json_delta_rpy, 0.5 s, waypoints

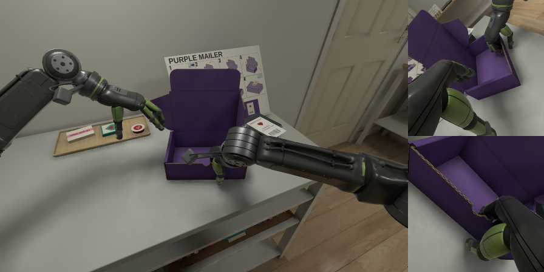R 484 66 17, -3 -2 -100, 92 40 -3, 14, tips 15 31 124, 21 59 124, 4 60 124, -13 60 122, -27 61 110. L 491 292 141, 5 -13 -99, -43 89 -14, 96, tips 15 12 123, 21 -105 125, 4 -106 125, -13 -107 122, -28 -104 102. Base. Head 13 37. Camera 106 22 457, 77 18 -61, 22 -97 0

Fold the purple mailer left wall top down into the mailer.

{"right": {"position": {"x": 30.3, "y": 7.1, "z": 155.6}, "rotation": {"roll": 8.9, "pitch": -2.8, "yaw": -1.9}, "grip": 0.47, "thumb": {"thumb_x": 0.0, "thumb_y": -13.6, "thumb_z": 0.0}, "index": {"index_x": -0.6, "index_y": 17.1, "index_z": 1.6}, "middle": {"middle_x": 0.0, "middle_y": 17.1, "middle_z": 0.6}, "ring": {"ring_x": 0.6, "ring_y": 16.7, "ring_z": 0.0}, "little": {"little_x": -0.1, "little_y": 17.9, "little_z": 0.0}}, "left": {"position": {"x": 0.0, "y": -0.3, "z": 0.1}, "rotation": {"roll": 0.0, "pitch": -0.1, "yaw": 0.0}, "thumb": {"thumb_x": 0.0, "thumb_y": 0.1, "thumb_z": -0.5}, "index": {"index_x": -0.1, "index_y": -0.7, "index_z": -0.1}, "middle": {"middle_x": 0.0, "middle_y": -0.2, "middle_z": 0.0}, "ring": {"ring_x": 0.0, "ring_y": -0.2, "ring_z": -0.1}, "little": {"little_x": 0.3, "little_y": -0.1, "little_z": -0.4}}, "head": {"pan": 0.1, "tilt": 0.0}}
